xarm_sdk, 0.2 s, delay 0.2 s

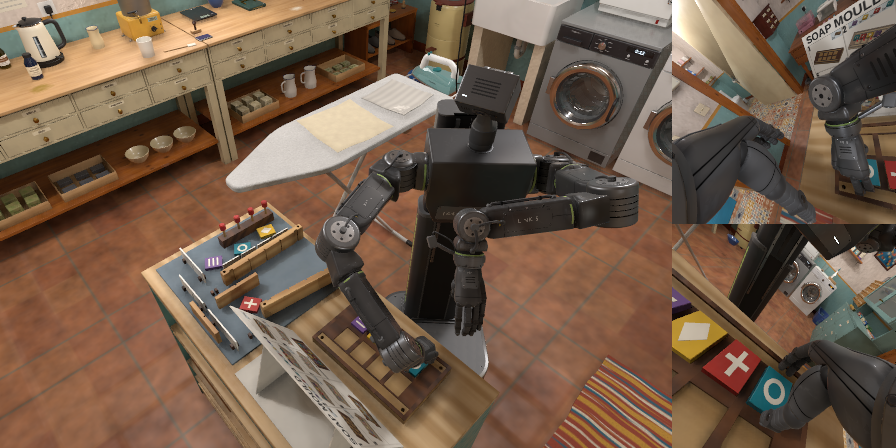R 490 -161 877, -1 -1 -100, -73 69 0, 54, tips 13 5 104, 21 72 106, 5 72 105, -9 36 47, -19 35 43. L 489 -91 1092, 0 0 -100, -100 0 0, 81, tips 13 10 103, 18 -89 104, 3 -90 105, -11 -90 102, -24 -88 86. Base. Camera 1090 -303 1936, -72 -6 -70, -7 100 -2
right.set_servo_cartesian([490.3, -160.6, 877.4, 179.9, -0.9, -133.3])
right.set_gripper_position(570)
right.move_thumb(12.6, 4.9, 104.4)
right.move_index(20.5, 71.6, 105.8)
right.move_middle(5.4, 71.6, 105.2)
right.move_ring(-8.9, 36.2, 46.6)
right.move_little(-18.5, 35.1, 42.6)
left.set_servo_cartesian([489.5, -90.8, 1092.2, 179.8, 0.1, -89.9])
left.set_gripper_position(850)
left.move_thumb(12.6, 10.3, 103.3)
left.move_index(17.7, -89.0, 104.3)
left.move_middle(3.3, -89.5, 105.2)
left.move_ring(-10.6, -90.1, 102.1)
left.move_little(-23.6, -87.9, 85.7)
base.move(0.0, 0.0, 0.0)

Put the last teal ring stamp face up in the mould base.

right.set_servo_cartesian([443.9, -225.4, 928.4, 180.1, -0.9, -150.4])
right.set_gripper_position(609)
right.move_thumb(12.6, 3.3, 104.4)
right.move_index(20.5, 74.2, 105.7)
right.move_middle(5.4, 73.3, 105.2)
right.move_ring(-8.9, 34.5, 51.5)
right.move_little(-18.1, 33.5, 46.9)
left.set_servo_cartesian([488.6, -91.0, 1092.6, 179.9, 0.1, -89.9])
base.move(-0.1, -0.2, 0.0)
